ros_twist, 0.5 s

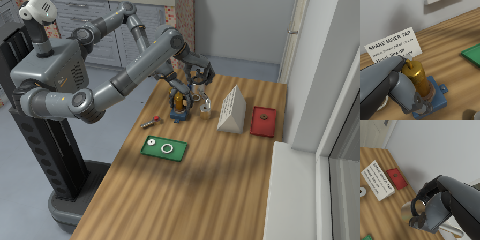R 675 -3 361, 4 -9 -100, 94 34 1, 43, tips 17 15 124, 26 74 125, 6 74 125, -14 43 57. L 550 178 55, -2 -34 -94, -100 7 0, 64, tips 17 -7 124, 27 -86 125, 6 -87 125, -13 -40 66. Base. Camera 846 -934 1077, -19 69 -70, 97 22 -4

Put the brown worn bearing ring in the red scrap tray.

right_twist: {linear: {x: 0.000, y: 0.000, z: 0.000}, angular: {x: 0.00, y: 0.00, z: 0.00}}
right_gripper: {position: 0.028}
right_thumb: {thumb_x: 0.000, thumb_y: 0.000, thumb_z: 0.000}
right_index: {index_x: 0.000, index_y: 0.000, index_z: 0.000}
right_middle: {middle_x: 0.000, middle_y: 0.000, middle_z: 0.000}
right_ring: {ring_x: 0.000, ring_y: 0.000, ring_z: 0.000}
left_twist: {linear: {x: 0.001, y: 0.000, z: -0.003}, angular: {x: 0.00, y: 0.00, z: 0.00}}
left_gripper: {position: 0.048}
left_thumb: {thumb_x: 0.000, thumb_y: -0.014, thumb_z: 0.000}
left_index: {index_x: -0.001, index_y: 0.019, index_z: 0.000}
left_middle: {middle_x: 0.000, middle_y: 0.020, middle_z: 0.001}
left_ring: {ring_x: 0.000, ring_y: 0.000, ring_z: 0.000}
cmd_vel: {linear: {x: 0.000, y: 0.000}, angular: {z: 0.000}}
